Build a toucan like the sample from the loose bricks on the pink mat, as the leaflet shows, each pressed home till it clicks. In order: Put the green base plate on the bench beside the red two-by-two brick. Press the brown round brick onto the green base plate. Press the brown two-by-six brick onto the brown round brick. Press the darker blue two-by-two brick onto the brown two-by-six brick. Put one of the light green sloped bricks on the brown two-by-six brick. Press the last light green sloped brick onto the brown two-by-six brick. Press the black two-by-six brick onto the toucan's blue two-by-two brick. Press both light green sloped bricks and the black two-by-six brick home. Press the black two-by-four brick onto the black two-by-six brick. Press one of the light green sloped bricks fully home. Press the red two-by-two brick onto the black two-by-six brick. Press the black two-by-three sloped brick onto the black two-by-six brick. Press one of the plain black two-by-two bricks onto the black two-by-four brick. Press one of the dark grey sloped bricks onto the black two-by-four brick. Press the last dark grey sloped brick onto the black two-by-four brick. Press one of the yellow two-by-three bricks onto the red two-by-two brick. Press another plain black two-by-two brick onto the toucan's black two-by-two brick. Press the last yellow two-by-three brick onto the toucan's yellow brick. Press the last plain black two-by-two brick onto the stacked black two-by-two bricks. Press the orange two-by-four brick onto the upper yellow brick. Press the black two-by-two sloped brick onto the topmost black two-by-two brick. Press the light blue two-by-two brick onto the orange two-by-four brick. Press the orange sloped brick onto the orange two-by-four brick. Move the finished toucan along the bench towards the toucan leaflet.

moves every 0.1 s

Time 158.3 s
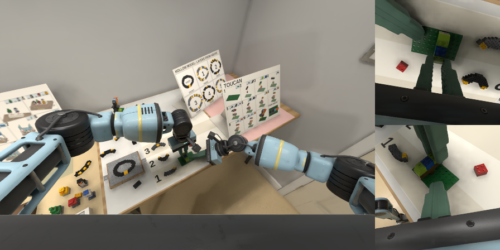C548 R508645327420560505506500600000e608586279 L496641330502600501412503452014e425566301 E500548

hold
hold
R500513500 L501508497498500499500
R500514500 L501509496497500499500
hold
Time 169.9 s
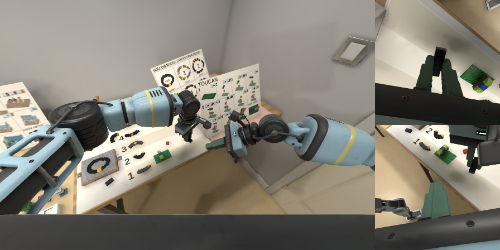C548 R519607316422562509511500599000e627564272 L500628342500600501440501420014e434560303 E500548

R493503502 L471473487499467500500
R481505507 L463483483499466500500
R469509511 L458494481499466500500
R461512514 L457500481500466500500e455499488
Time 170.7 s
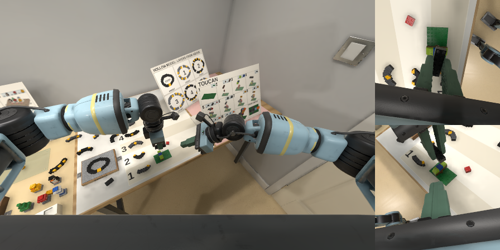C548 R493617325422562509511500599000e605572288 L470625328500600500534500406014e401559294 E500548

R474536509 L494519497500484501500
R486543505500501501500 L498510499500493501500
R492540502e484519497
R490529501e485513500
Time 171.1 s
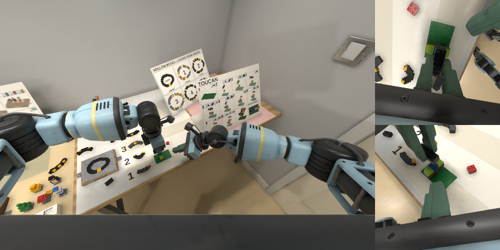C548 R485634328421561509512501599000e594581289 L468631327500600500547500412014e400563293 E500548

R490515501 L500499501
R495508500
hold
hold
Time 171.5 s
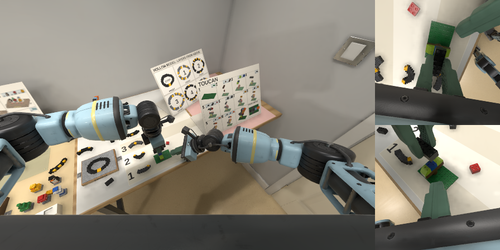C548 R482638328422561509512500599000e591583290 L468630327500600500547500412014e400562293 E500548

hold
R495507502 L501506500
R491514504 L501511501
R491516504 L501513501
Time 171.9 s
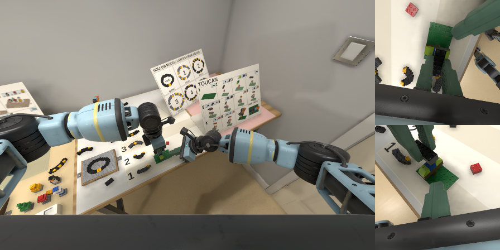C548 R481641329422561509512500599000e589585290 L468633327500600500547500412014e400564293 E500548

R494512503 L500512501
R496511501 L500512500
R497510500 L501510500
L501506500
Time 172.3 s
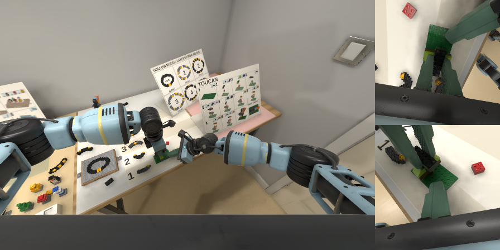C548 R478645330421561509512500599000e585588289 L469637328500600500547500412014e401566293 E500548

R501506500
hold
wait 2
L499501501
L499501502500499500500
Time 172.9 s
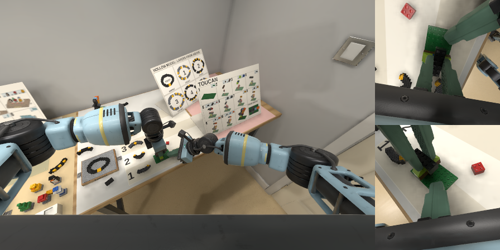C548 R478645330421560509512500599000e585588289 L469638328500600500547500412014e401567293 E500548

hold
hold
L499501502
L497501502
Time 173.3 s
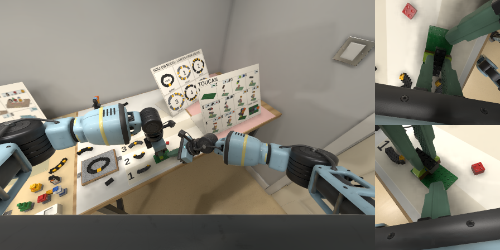C548 R478645330421560509512500599000e585588289 L468638328500600500548500412014e401567293 E500548

L497501501
L497501500
L498500499500500500500
L500501499
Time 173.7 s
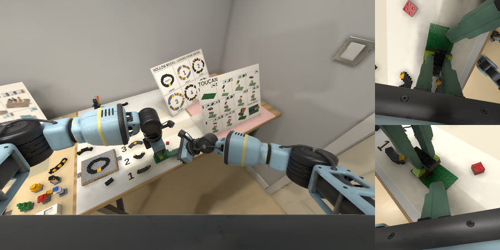C548 R478645330421560509512500599000e585588289 L468638328500600500548500412014e400566293 E500548

hold
L502501500
L502501501
L501501502
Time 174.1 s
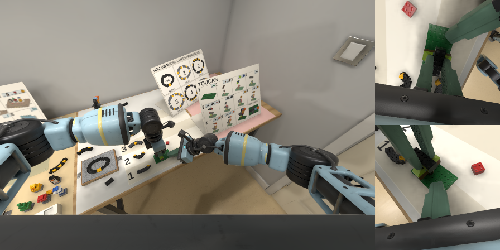C548 R478645330421560509512500599000e585588289 L468638328500600500548500412014e401567293 E500548

hold
L499501502
hold
L499501501
R501506499 L499501500
hold
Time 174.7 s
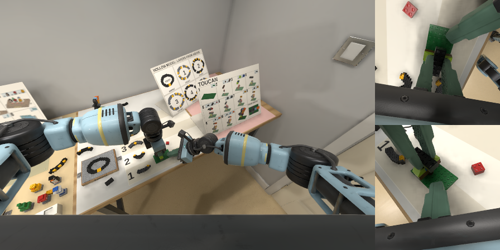C548 R478645330421560510512500599000e585588289 L468638328500600500548500412014e401567293 E500548

L500501500
L501501500
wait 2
L500501501
hold
L500501500
hold
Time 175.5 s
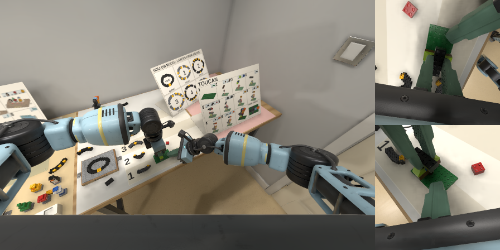C548 R478645330421560510512500599000e585588289 L468638328500600500548500412014e401567293 E500548

hold
L500503500
L499505500
L499507500
L498508500
R501506499499500498500 L498509500
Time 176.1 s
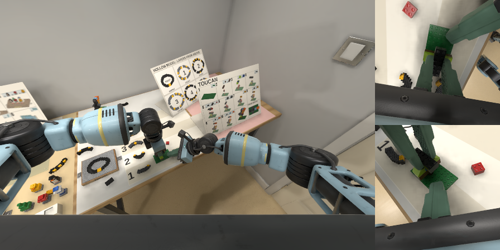C548 R478645330421560510512500599000e585589289 L468638328500600500548500412014e401567293 E500548

L498510500
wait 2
L498511499
L498511499499500501500
L498512499499500502500
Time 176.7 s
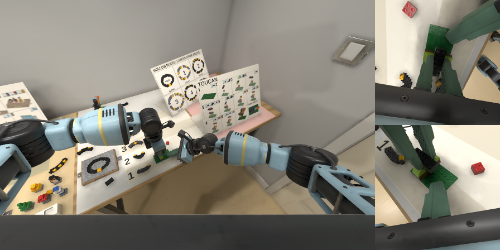C548 R478645330421561510512499599000e585588290 L468638328500600500548500412014e401567293 E500548

L498512499499500502500
hold
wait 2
L498513498499500500500
hold
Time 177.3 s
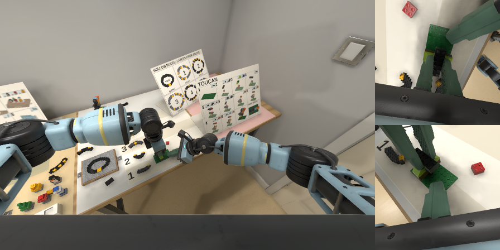C548 R478645330421561510512499599000e585588290 L468638328500600500548500412014e401567293 E500548

L497513498500500500500
hold
hold
L498514498498500500500
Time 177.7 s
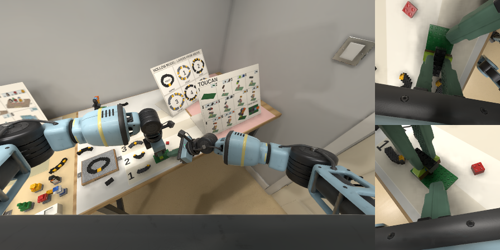C548 R478645330421561510512499599000e585588290 L468638328500600501548500412014e400567293 E500548

hold
L498514499497500500500
hold
hold
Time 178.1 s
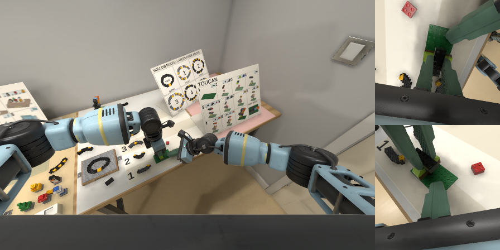C548 R478645330421561510512499599000e585588290 L468638328501600499548498412014e401567293 E500548

L497515498500500501500
L497515498500500502500
L497515498500500502500
L497515498500500502500
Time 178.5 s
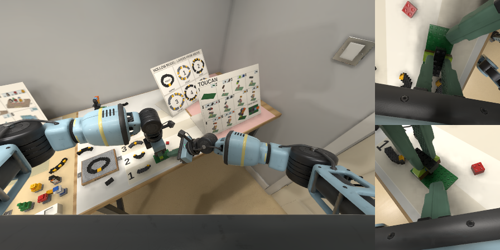C548 R478645330421561510512499599000e585588290 L468638328500600500548500412014e401567293 E500548

hold
hold
L498508499499500500500
L500501501499500500510
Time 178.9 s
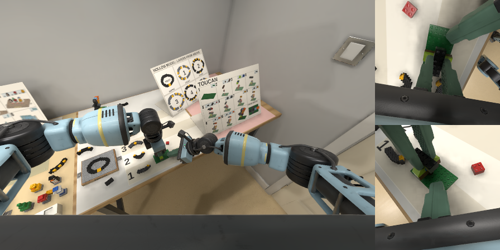C548 R478645330421561510512500599000e585588289 L468638328500600500548500412016e400567293 E500548

L500500501
hold
hold
L500499500
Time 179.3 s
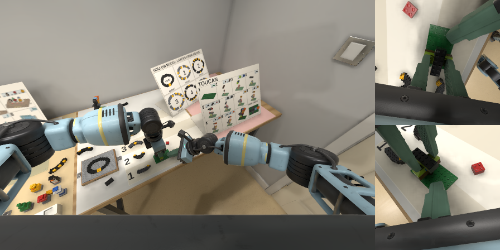C548 R478645330421561510512500599000e585588289 L468638328500600500548500412024e401567293 E500548

L500495500
L500490501
L499487503500503500500
L498487504500507500500
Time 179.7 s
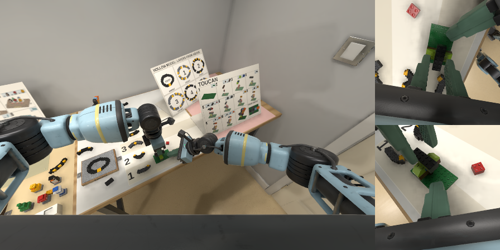C548 R478645330421561510512500599000e585588289 L468633329500600500545500411024e400565293 E500548

L498491503500518500500
L498496503499528500500e499492501
L499499502499533500500e500493502
L499499503500534500500
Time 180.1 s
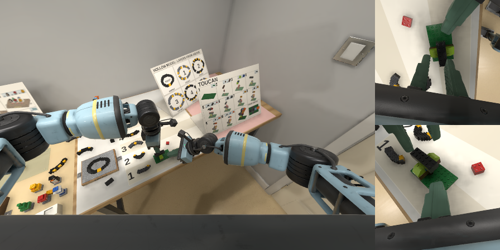C548 R478645330421561510512500599000e585588289 L467631330500600500505500400024e400562294 E500548

L499500503500533500500
L498499503499533500500
L498499503499534500500
L499499503500534500500e500494501
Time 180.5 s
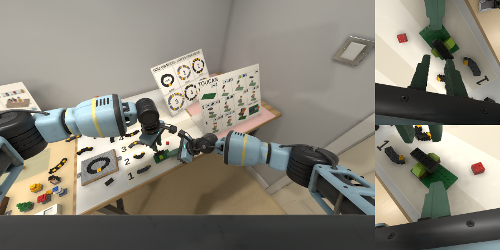C548 R478645330421561510512500599000e585588289 L467630331500600500456500410024e400561294 E500548

L498499503500534500500
L498499503500534500476
L498500504499533500500
L499500504499531500500
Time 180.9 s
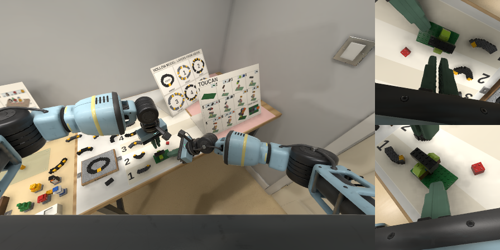C548 R478645330421561510512500599000e585588289 L466629332500600500418500442000e400559295 E500548

L500500502500520500500
hold
hold
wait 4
L499501501
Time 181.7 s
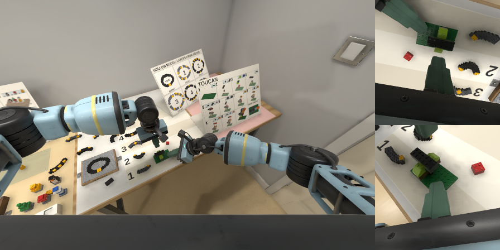C548 R478645330421561510512500599000e585588289 L466629332500600500412500452000e400559295 E500548

hold
hold
hold
L500510500
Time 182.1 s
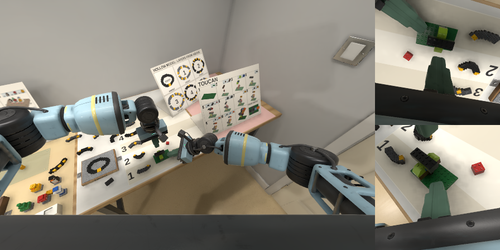C548 R478645330421561510512500599000e585588289 L466630333500600500412500452000e400559295 E500548

L499518499e502506500
L499519499e502506500
L500514500e502505500
L500513500
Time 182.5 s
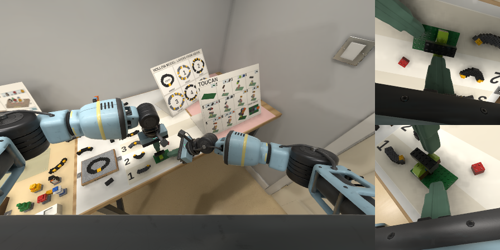C548 R478645330421561510512500599000e585588289 L465637332500600500412500452000e401561294 E500548

L500511500
hold
L500502501
hold
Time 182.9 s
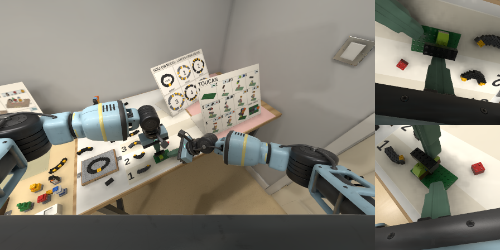C548 R478645330421561510512500599000e585588289 L465639332500600500412500452000e401562295 E500548

hold
hold
L500502500
L500503500
L500503499
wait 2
L500504499
L500505499
hold
L500506499
hold
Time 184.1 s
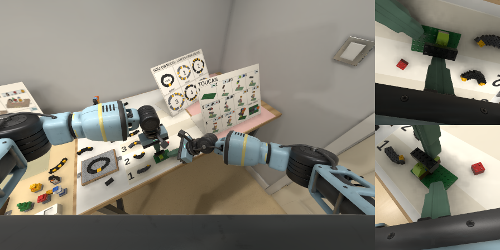C548 R478645330421561510512500599000e585588289 L465639332500600501412500452000e401563294 E500548

hold
L500504499
L500503499
L499502499
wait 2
L500501500
hold
L500500501
hold
L500496501
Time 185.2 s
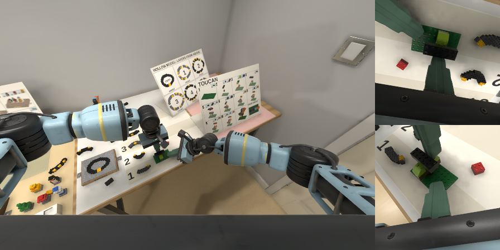C548 R478645330421561510512500599000e585588289 L465639332500600500412500452000e401563294 E500548

L500492500
L500490500
L500491501
L500494501
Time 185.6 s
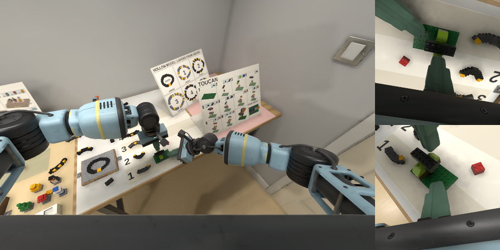C548 R478645330421561510512500599000e585588289 L465635332500600500412500452000e401561294 E500548

hold
hold
hold
L506496490
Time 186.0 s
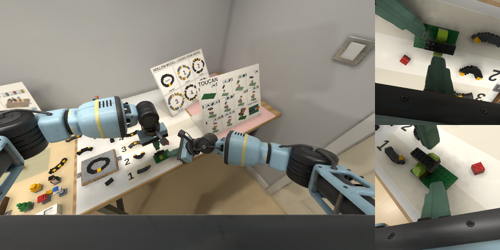C548 R478645330421561510512500599000e585588289 L466634332500600500412500452000e401560294 E500548

L511490480
L512489479
L509491483
L506495490
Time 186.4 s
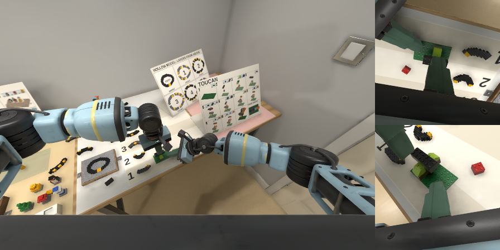C548 R478645330421561510512500599000e585588289 L470629323500600500412500452000e400559295 E500548

hold
hold
hold
L499510501
L499518501
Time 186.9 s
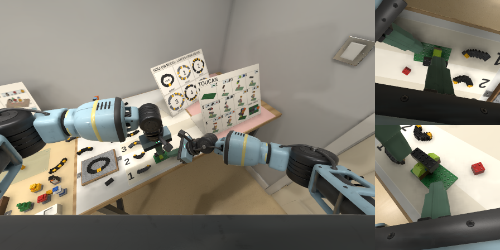C548 R478645330421561510512500599000e585588289 L471630323500600500412500452000e400560295 E500548

L500519500e503506500
L500514501
L500512501
L500511500
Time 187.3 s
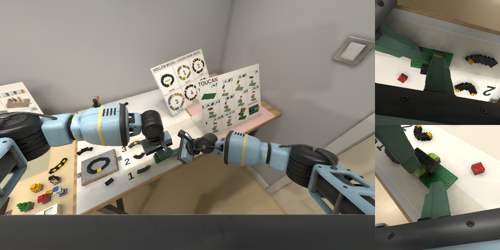C548 R478645330421561510512500599000e585588289 L470637323500600500412500452000e402563295 E500548

L500507500
hold
hold
L499502501
hold
L499503501
hold
hold
hold
L498504501
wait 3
L498503500
hold
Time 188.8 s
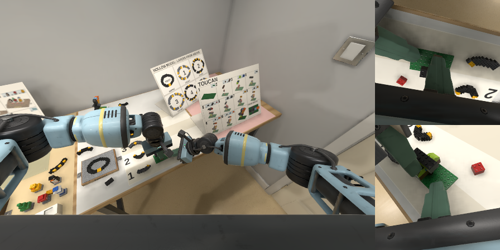C548 R478645330421561510512500599000e585588289 L470639323500600500412500452000e401563294 E500548

L499502500
hold
hold
L499501500
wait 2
L499499500
L499496500
L500493501
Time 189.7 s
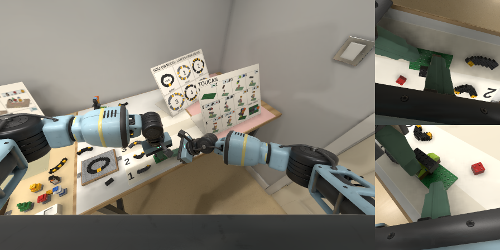C548 R478645330421561510512500599000e585588289 L470638323500600500412500452000e401563294 E500548

L500490501
L500490500
L500494500
hold
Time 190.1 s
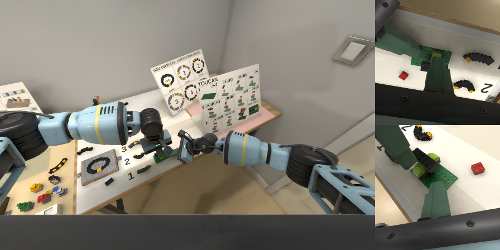C548 R478645330421561510512500599000e585588289 L470634323500600500412500452000e401561294 E500548

hold
L502495498
L503490496
L503489496
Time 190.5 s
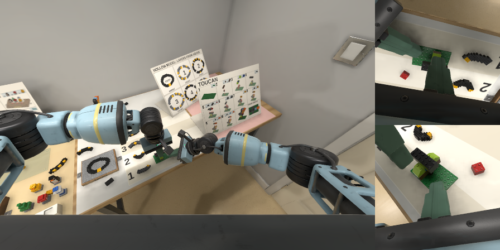C548 R478645330421561510512500599000e585588289 L471632322500600500412500452000e401560295 E500548

L502492497
L502495498
hold
hold
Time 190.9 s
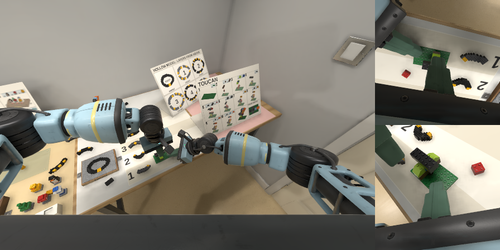C548 R478645330421561510512500599000e585588289 L472630321500600500412500452000e401559295 E500548

hold
R501507499 L500509501
R501508499 L499517501
L499518500
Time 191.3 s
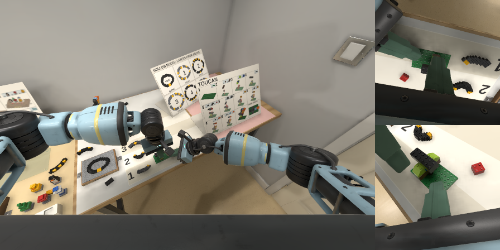C548 R478645330421561510512500599000e585588289 L471634321500600500412500452000e401561295 E500548

R501509499 L500514501
R501510499 L500512500
R501511499 L499511500
R501512499 L499510501
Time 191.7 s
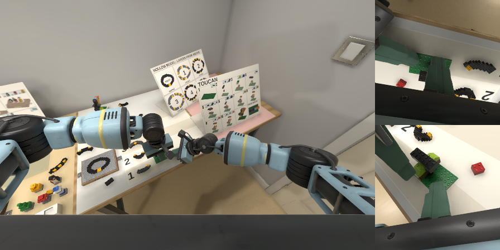C548 R478645330421560510512500599000e585589289 L471639321500600500412500452000e402564294 E500548

R501513499 L500510502
L500506501
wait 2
L499503502
L498503503e500498501
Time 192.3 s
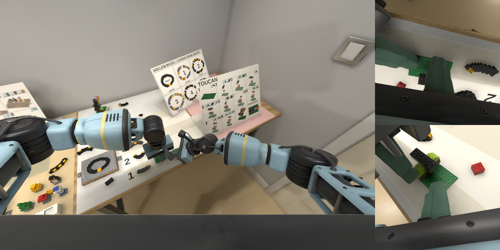C548 R478645330420560510512500599000e585589289 L472641321500600500412500452000e402565295 E500548

Le500498501
L498504503
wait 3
L497504504
hold
hold
L497505504500499500500
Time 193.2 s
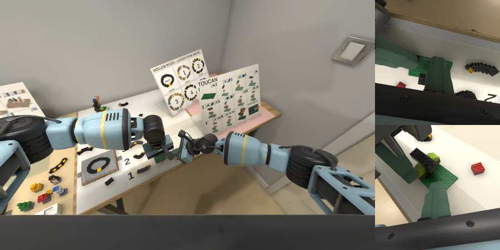C548 R478645330420560510512499599000e585589289 L472641321500600500412500452000e402564295 E500548

hold
hold
L498504503
L499503502
L499502501
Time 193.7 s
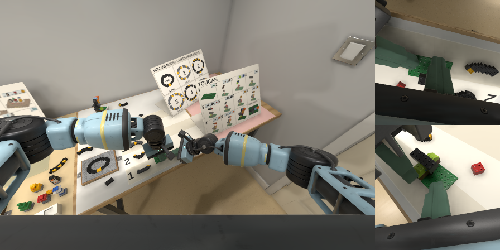C548 R478645330420560510512499599000e585589289 L472640321500600500412500452000e402565295 E500548

R501512499 L500500500
R501510499 L501496500
R501507499 L501491500
R501506499 L500487500
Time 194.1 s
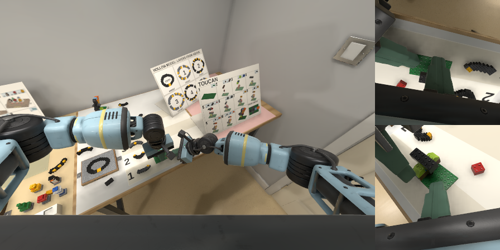C548 R478645330421561510512500599000e585588289 L472638320500600500412500452000e402564294 E500548

L499484502
L496483507
L493484513
L491489516
